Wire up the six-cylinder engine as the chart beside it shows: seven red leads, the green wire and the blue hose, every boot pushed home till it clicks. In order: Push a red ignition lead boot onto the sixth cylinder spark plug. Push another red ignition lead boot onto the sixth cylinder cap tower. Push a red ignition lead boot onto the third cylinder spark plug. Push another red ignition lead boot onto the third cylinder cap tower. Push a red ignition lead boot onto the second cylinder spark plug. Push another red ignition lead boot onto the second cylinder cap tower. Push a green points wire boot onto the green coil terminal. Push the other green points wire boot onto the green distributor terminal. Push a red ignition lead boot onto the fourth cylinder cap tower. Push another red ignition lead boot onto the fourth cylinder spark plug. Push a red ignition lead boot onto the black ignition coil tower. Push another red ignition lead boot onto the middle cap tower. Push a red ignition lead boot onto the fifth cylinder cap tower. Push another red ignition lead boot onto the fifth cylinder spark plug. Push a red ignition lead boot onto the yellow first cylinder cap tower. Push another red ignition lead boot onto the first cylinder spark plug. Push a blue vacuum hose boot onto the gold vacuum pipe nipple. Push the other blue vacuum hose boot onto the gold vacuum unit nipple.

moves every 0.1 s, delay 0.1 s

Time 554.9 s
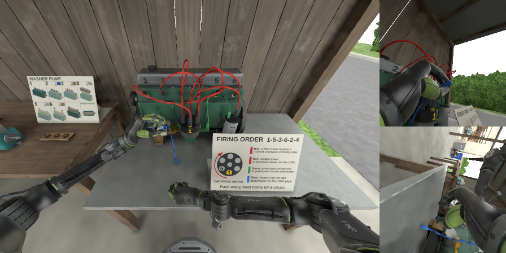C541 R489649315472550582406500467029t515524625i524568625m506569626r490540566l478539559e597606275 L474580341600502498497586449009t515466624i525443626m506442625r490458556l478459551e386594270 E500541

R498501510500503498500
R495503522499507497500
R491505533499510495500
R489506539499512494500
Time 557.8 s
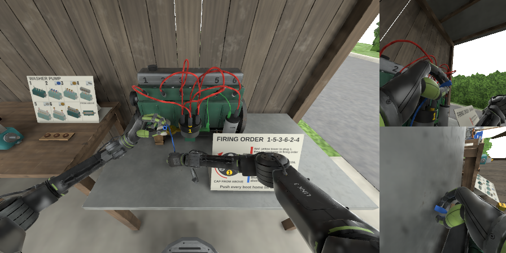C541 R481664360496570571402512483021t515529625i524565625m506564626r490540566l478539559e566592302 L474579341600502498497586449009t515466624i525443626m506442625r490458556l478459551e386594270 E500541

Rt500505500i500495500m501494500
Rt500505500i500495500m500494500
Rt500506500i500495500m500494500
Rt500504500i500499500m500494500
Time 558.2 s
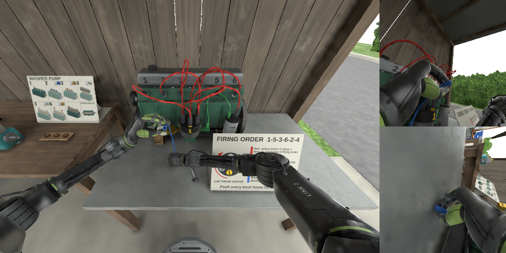C541 R481664360497570571402512483009t515534625i524560625m507557626r490540566l478539559e566592302 L474579341600502498497586449009t515466624i525443626m506442625r490458556l478459551e386594270 E500541

Rt500503499i500498499m500499499
Rt501505498i499497499m500499499r500501498l501501498
Rr500500497
Rt501505499i499495499m500498499r500500497l501500497
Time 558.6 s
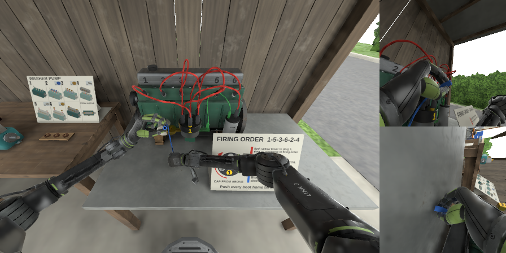C541 R481664360497570571402512483004t515537625i524559625m507554625r490540566l479539559e566592302 L474579341600502498497586449009t515466624i525443626m506442625r490458556l478459551e386594270 E500541

Rt500503499r500500497l500500498 Lt503483495i497510496
hold
Rr500501498l500501499
hold
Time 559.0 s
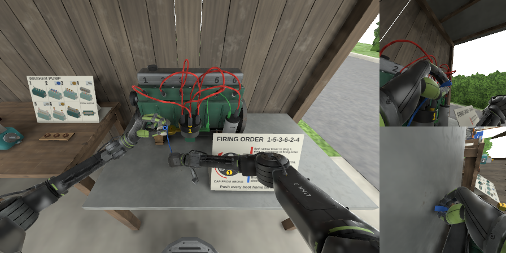C541 R481664360497570571402512483000t515539624i524557625m507552624r490540562l479540556e566592302 L474579341600502498497586449009t515466624i524443626m506442625r490458556l478459551e386594270 E500541

hold
hold
hold
R501498499
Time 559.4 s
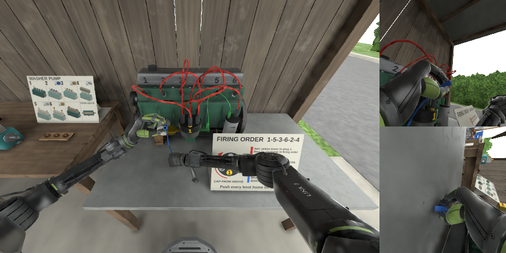C541 R481664360497570571402512483000t515539624i524557625m507552624r490541561l479540555e566592302 L474579341600502498497586449009t516466625i524443626m506442625r490458556l478459551e386594270 E500541

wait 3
Rt500501500i500498500
Rt500499500i500499500
Rt500498500i500502500m500502500
Rt500496500i500504500m500505500
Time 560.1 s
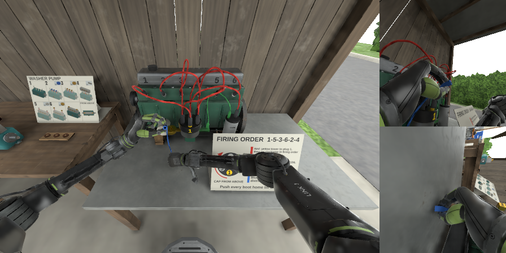C541 R481664360497570571402512483001t515538624i524557626m507552624r490541561l479540555e566591302 L474579341600502498497586449009t516466625i524443626m506442625r490458556l478459551e386594270 E500541

Rt500489500i500511500m500514501r500500501l500500501
Rt500489500i500510500m500514501r500500502l500499502
Rm500511501r500499503l500499503 Lt501483494
Rt500496500i500504500r500499503
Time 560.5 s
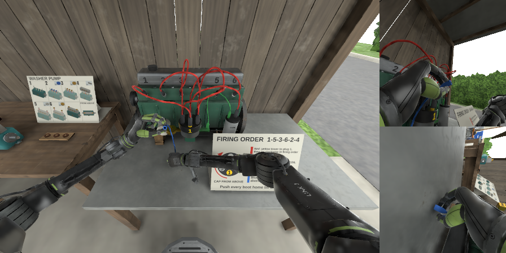C541 R481664360497570571402512483021t515529624i524566626m507564625r490541562l478540556e566591302 L474579341600502498497586449009t516466625i524443626m506442625r490458556l478459551e386594270 E500541

Ri500503500r500500502
Rr500500502l501500501
hold
hold
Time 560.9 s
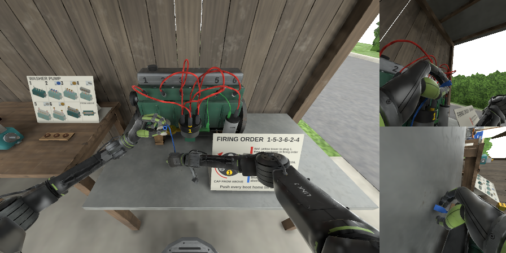C541 R481664360497570571402512483029t515525624i523569625m507569625r490540566l479539559e566591302 L474579341600502498497586449009t515466624i524443626m506442625r490458556l478459551e386594270 E500541

R501497497l500500501
R501494494
R502490491i500499500
R503487487
R506485486
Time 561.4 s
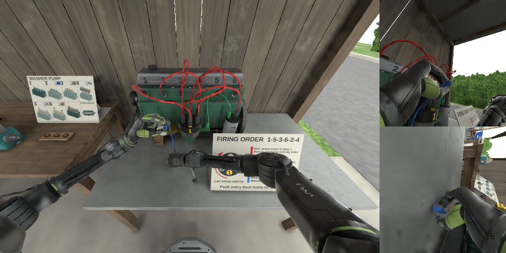C541 R481662358497570571402512483029t515525624i524570625m507569625r490540566l479539560e568592301 L474579341600502498497586449009t515466624i524443626m506442625r490458556l478459551e386594270 E500541

R508485487
R509487489
R508490492
R506494496
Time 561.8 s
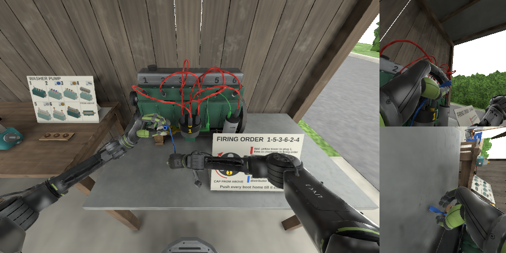C541 R484656353497570572402512483029t515525624i524569625m507569625r490540566l479539560e575591300 L474579341600502498497586449009t515466624i524443626m506442625r490458556l478459551e386594270 E500541

R502497498
hold
hold
R498507503500496499500
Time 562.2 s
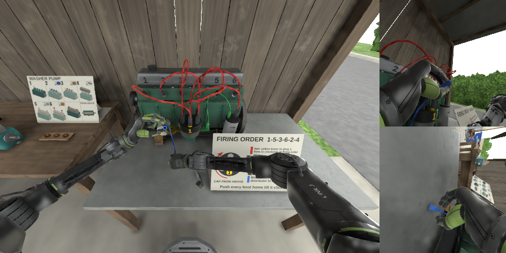C541 R485655352497570572402512483029t515525624i524569625m507569625r490540566l479539560e576590300 L474579341600502498497586449009t515466624i524443626m506442625r490458556l478459551e386594270 E500541

R494515508500492499500
R494517510500490499500
R496514510500490499500
R498509508500493500500
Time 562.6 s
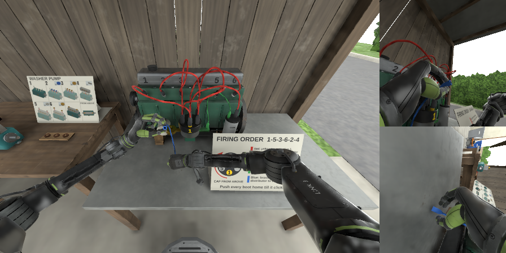C541 R483661355491570571404514474029t515525624i524569625m507569625r490540566l479539560e571586303 L474579341600502498497586449009t515466624i524443626m506442625r490458556l478459551e386594270 E500541

R499505507500496500500
R500502503
hold
hold
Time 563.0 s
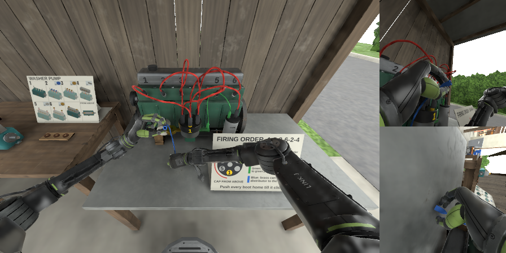C541 R482664358486570570407514467029t515525624i524569625m507569625r490540566l479539560e565580307 L474579341600502498497586449009t515466624i524443626m506442625r490458556l478459551e386594270 E500541

hold
R501499499
Rt500504500i500495500m500495500
R501499499
Ri500495500m500494500
Rt500503501i500495500m500494500
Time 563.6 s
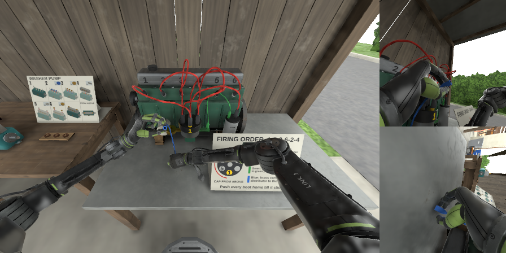C541 R482664358486570570407514467023t515528624i524565625m507565626r490540566l479539560e565580307 L474579341600502498497586449009t515466624i524443626m506442625r490458556l478459551e386594270 E500541

Rt500503501i500495500m500494500
Rt500504500i500494500m500494500
Rt500506500i500494500m500494500
Rt500504500i500498500m500494500
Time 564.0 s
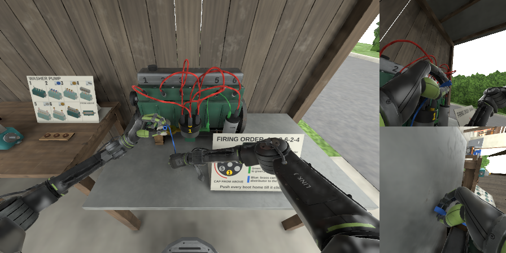C541 R482664358486570570407514467013t515531625i524560626m507558626r490540566l479539560e565580307 L474579341600502498497586449009t515466624i524443626m506442625r490458556l478459551e386594270 E500541

Rt501503499i500498499m500498499
Rt501507498i499497499m499498498r500500498l500500498
Rr500500497
Rt501506498r500500497l500500497
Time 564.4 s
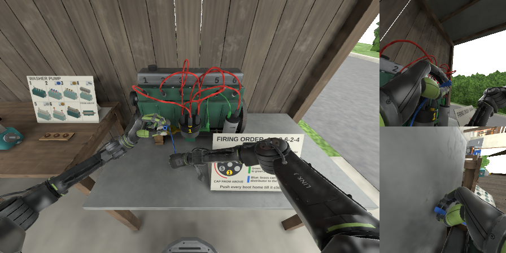C541 R482664358486570570407514467010t515532625i524558626m507556626r490540566l479539559e565580307 L474579341600502498497586449009t515466624i524443626m506442625r490458556l478459551e386594270 E500541

Rm500498499r500500497
hold
Rr500501498l501501498
hold
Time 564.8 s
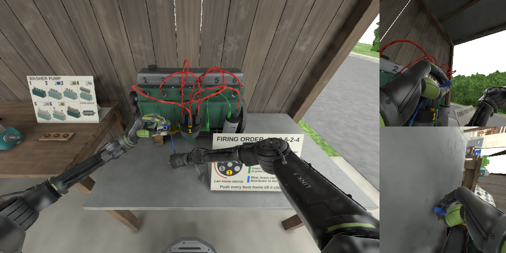C541 R482664358486570570407514467010t515532624i524558626m506556626r490540562l478539556e565580307 L474579341600502498497586449009t515466624i524443626m506442625r490458556l478459551e386594270 E500541

hold
Rt501510498i499494498m500495498 Lt502479492m499508496
R501496498t501517494i498490496m500492496r500501499l500500499 L501498499501500500500i498511496m499509496
R502485494t502523492i498487495m499489495r500501498l500500498 L501498498503500501500
R503473489r500501497 L500497498505499503500
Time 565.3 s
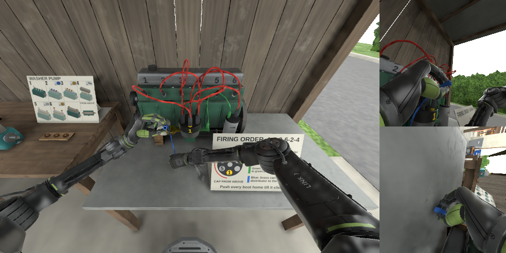C541 R482664358486570570407514467008t515533624i523558626m507556625r490541561l479540555e565580307 L474579341600502498497586450008t515466624i524443626m505442625r490458556l478459551e387594270 E500541

R504463481t503522492m499489495l500501498 L496496495510498505500
R506456474500500501500r499501498l500501498 L492495491515498507500
R508454471503499505500r499501498 L488494489516498509500
R509455470506500510500 L486494488516498509500
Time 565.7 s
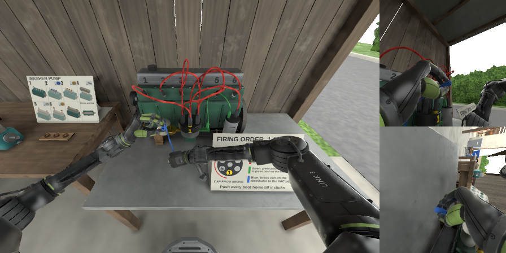C541 R483649350486570570407514467006t514535624i524557626m506555625r490542558l478541552e576577305 L472579339600509501492592462008t515466624i524443626m505442625r490458556l478459551e385592269 E500541

R511456471507500513500 L485495488516497508500
R513456472509500515500 L485496488517497508500
R513457474510500515500 L486496488517497508500
R513460477509500514500 L487496488516498508500
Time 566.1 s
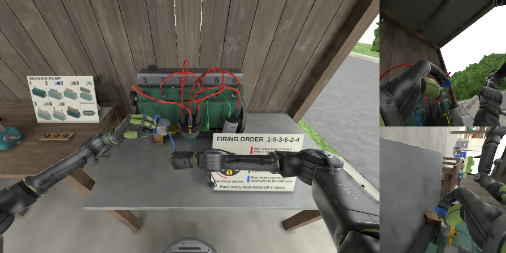C541 R487629339474559577405500468006t514535624i524557626m507555625r490543556l478541551e594583295 L465577335598520509481597485008t515466624i524443626m505442625r490458556l478459551e379587265 E500541

R513461480509500514500 L487496490517497508500
R513463481509499513500 L488497492517497508500
R514465484509499512500 L491497493517497507500
R514467487509499511500t504521492i497487495 L494497494517497507500
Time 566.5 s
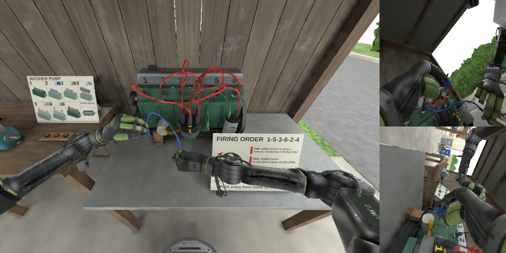C541 R492611330464542583407486467006t514535624i524557626m507555625r490543556l478541551e605590283 L459576332594528519470595509008t515466624i524443626m505442625r490458556l478459551e375582261 E500541

R514470490508499509500 L495497496517496507500
R514471493507499508500 L497498498517496508500
R515472496507499507500 L499499500516496508500
R515474498507499507500 L502498501516496507500
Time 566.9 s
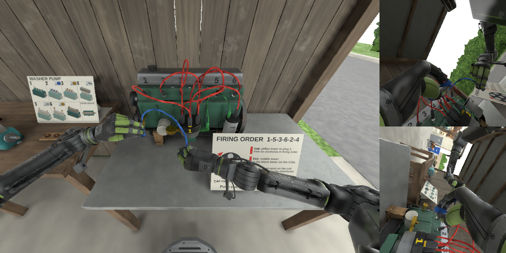C541 R497597326458526587410478463006t514535624i525557626m507555625r490543556l478541551e612591273 L456576331589532532459586530008t515466624i524443626m505442625r490458556l478459551e373579259 E500541

R515476501506498506500 L504498503517496507500
R516477504506498504500 L506499505517496507500
R516479508505498502500 L509499507517495507500
R515482510504498501500 L511500509517495506500
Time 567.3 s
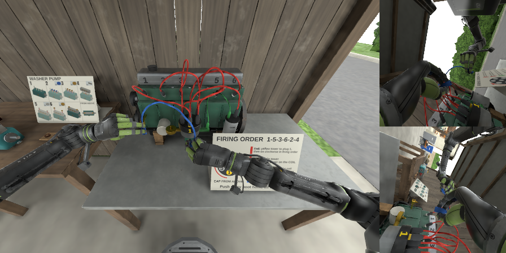C541 R504586326454515588413474458006t514535624i525557626m507555625r490543556l478541551e617588268 L457576333584531545448571548008t515466624i524443626m505442625r490458556l478459551e373579259 E500541

R515484513504497500500 L513500511517495506500
R516486515503497499500 L515500512517495507500
R516487518502496498500 L517500513517495507500
R515489520502496497500 L519500515516494507500
